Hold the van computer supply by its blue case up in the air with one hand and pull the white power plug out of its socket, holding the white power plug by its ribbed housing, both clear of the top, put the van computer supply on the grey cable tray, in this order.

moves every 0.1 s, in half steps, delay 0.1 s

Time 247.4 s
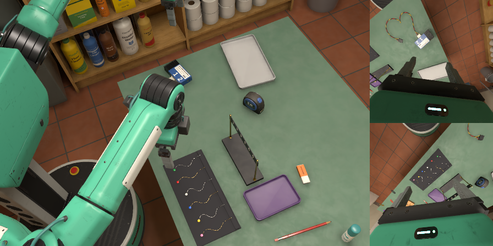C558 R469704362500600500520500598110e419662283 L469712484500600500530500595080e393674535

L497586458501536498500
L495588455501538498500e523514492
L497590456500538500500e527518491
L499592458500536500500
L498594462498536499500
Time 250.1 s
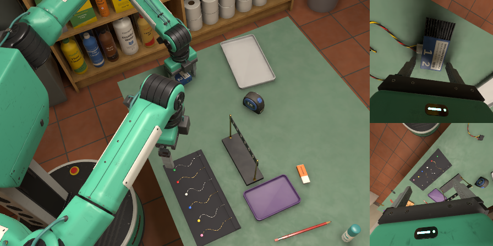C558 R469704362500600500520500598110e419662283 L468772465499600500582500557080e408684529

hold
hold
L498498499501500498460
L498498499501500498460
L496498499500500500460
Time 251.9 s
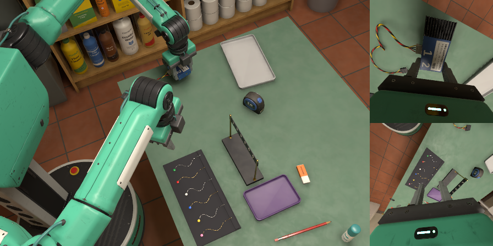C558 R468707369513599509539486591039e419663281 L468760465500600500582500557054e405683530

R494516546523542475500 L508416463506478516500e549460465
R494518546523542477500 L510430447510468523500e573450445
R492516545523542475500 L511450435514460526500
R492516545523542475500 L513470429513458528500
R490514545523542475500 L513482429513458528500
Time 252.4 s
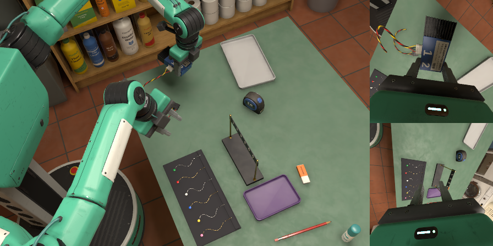C558 R467712382541589519564457563039e419664281 L471742452480598506562508578054e418673520

R490514545523542475500 L513484429513456528500
R492514544523544475500 L513484429513456528500e565486420
R493516542523542477500 L513484427513458528500e559490419
R500520539520538479500 L513484427513458528500e555500420
R511526536515532481500 L515484428511458528500e548504424
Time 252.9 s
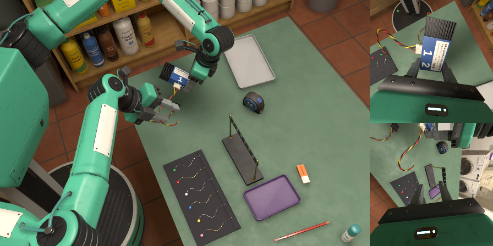C558 R465717395566573515570432524039e424665292 L475738433451587503522509597054e437669499

R521530530509520488500 L515484429512458526500
R527532524506510493500 L511486437510462525500
R524526513 L507488452507472519500
R513514506 L504492470505484512500
R503504503 L500494485
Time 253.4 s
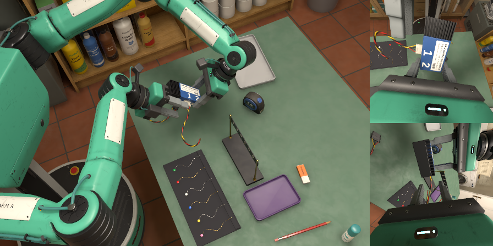C558 R472725402573567510567426509039e428672304 L479735417434575492488500599054e447671482

L497496495500498500500
hold
hold
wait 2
R497496497
R495496497
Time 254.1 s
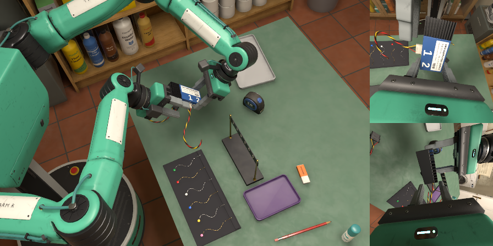C558 R472726402573567511566426510039e428672304 L479735416434574491486500599054e448671481

hold
hold
hold
R503502505
R507506514
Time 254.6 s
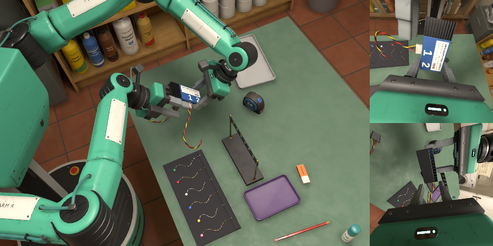C558 R472726402573567511566426510039e428672304 L479735416434574491486500599054e448671481

R511512520
R515514521
R515512512
R510510503
R502506499
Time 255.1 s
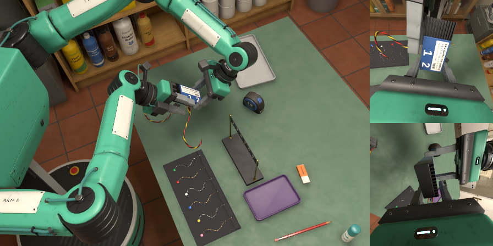C558 R476729407573567510566426510039e429675309 L479735416434574491486500599054e448671481

R501500498
hold
R497498497501500498460
R497498497
hold
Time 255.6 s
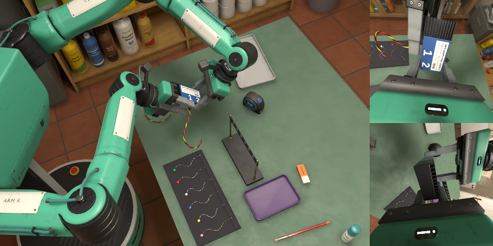C558 R477730406574567511566425510016e429676309 L479735416434574491486500599054e448671481

hold
hold
hold
R497498497
R498498493
R499498489
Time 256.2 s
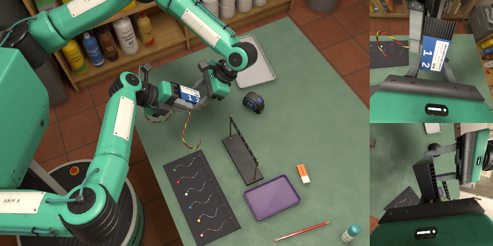C558 R477730406574566511566425509007e429676309 L479735416434574491486500599054e448671481

R498498485
R499498481
R500498477
R502500469
R503500466498504501500
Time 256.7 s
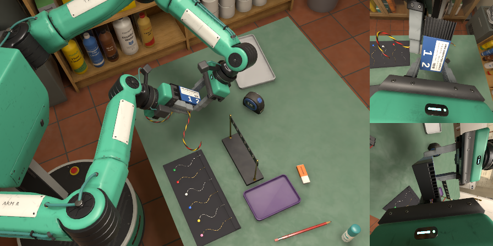C558 R477730405574566513566425510006e429676306 L479735415434574490484500599054e448671481

R503500466
R499496481
hold
hold
hold
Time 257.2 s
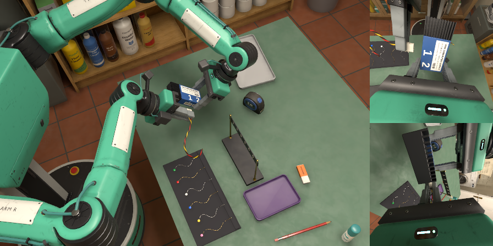C558 R478730399574567510566426509006e428675302 L479735416434574491486500599054e448671481

hold
R497508510499492502500 L506500510499506498500
R497522526497482503500 L517506523495514495500
R498542547496468507500 L532514542490526489500
R499558566495454511500 L546520558488536482500e503506495
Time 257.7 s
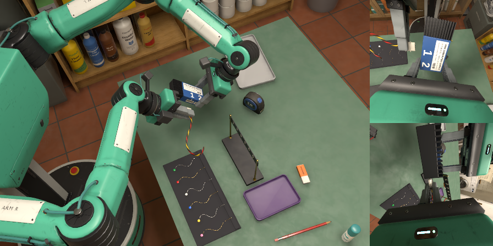C558 R477734403571569516567427517006e429677303 L482737420435576494494503600054e448672481

R496568576492446512500 L556524569487544478500e503506497
R493574579492442512500 L559524574487548478500e499510502
R493582573494444513500 L561526574485548477500e501514504
R494588562494448513500 L563526573485548477500e498512506
R493584542495458509500 L561526572486548475500
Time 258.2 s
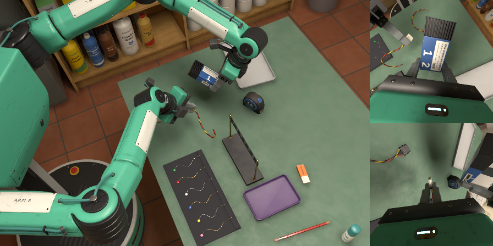C558 R477755424547578541557438554006e431686312 L499744439452588506537514592054e447674483

R494574521498472506500 L561526572486548475500
R494554507499484504500e499532512 L563524573486548475500
R496536501499492502500 L564524571486548475500
R497520497 L562526571486548475500
R497512497 L562528569486548475500e497520512
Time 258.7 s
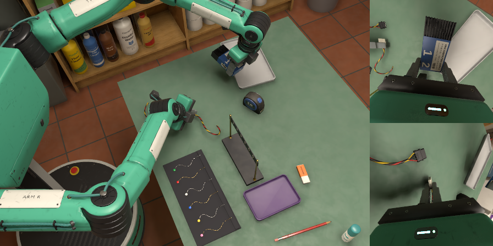C558 R476771428535581547548441565006e431696317 L517752459477597509577513563054e445678489

L558536563487546478500
L550546553487544478500
L534552536491534481500
L518550519493522488500
L507540504496512493500
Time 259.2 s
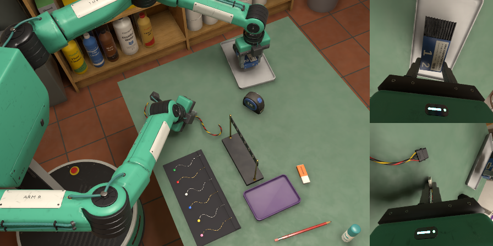C558 R476772428535581547548441565006e431697317 L530765473497600502596502529054e443686494

L500528500499506496500
L496514499
L496506499
L499500498
hold
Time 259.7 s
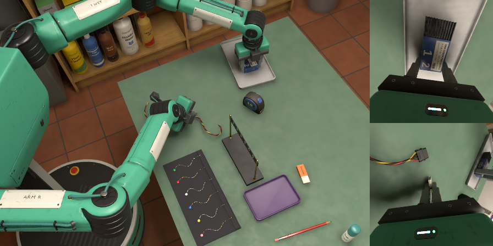C558 R476772428535581547548441565006e431697317 L531772474500600500597500525054e443690494

hold
hold
R498500499500500500510 L496496499500500500521
R498500499500500500509
hold
R495504497
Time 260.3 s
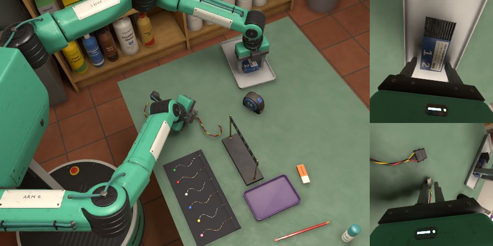C558 R477771429535581548548441565015e431697318 L531772474500600500597500525075e443691494

R493502494 L499490498
R489500489 L498476499
R482492481498500501511 L494452500e498478501
R478482473495498503500 L485424500e492464512
R479466470490500508515 L475408501e481460526
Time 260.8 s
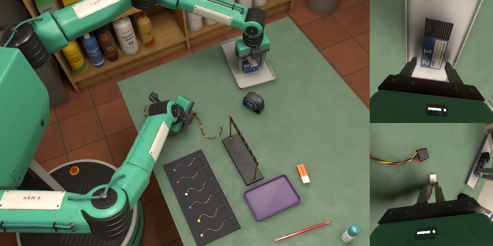C558 R475770427535581548548441565025e431696315 L531767474500600500597500525075e442688495

R480442474482500514500 L464406505e472456534
R479428478474500518500 L462426509
R478418475470500521500 L469452506
R481426478473500522500 L481476503
R486446484481500516500 L492490500
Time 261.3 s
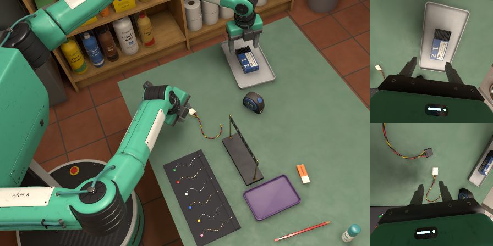C558 R470755420524592531554461574040e431682315 L523747475500600501597500525075e435678504

R490470489490498508500
R495488495495500503500
hold
R498496499500500500500
hold
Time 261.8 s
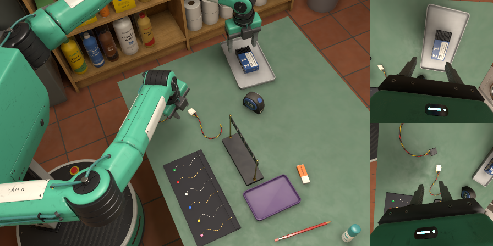C558 R468748417516596522557473578040e430677318 L522746476500600501597500525075e434677505

hold
hold
hold
hold
hold
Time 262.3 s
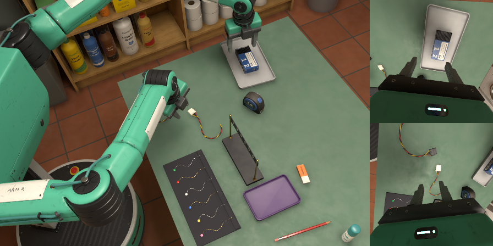C558 R468748417516596522557473578040e430677318 L522746476500600500597500525075e434677505

hold
hold
hold
hold
hold
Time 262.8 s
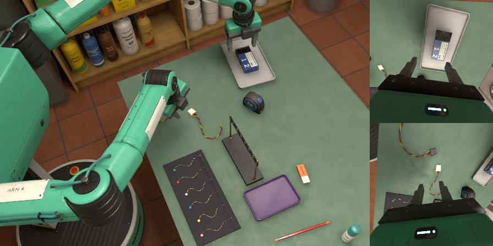C558 R468748417516596522557473578040e430677318 L522746476500600500597500525075e434677505

done
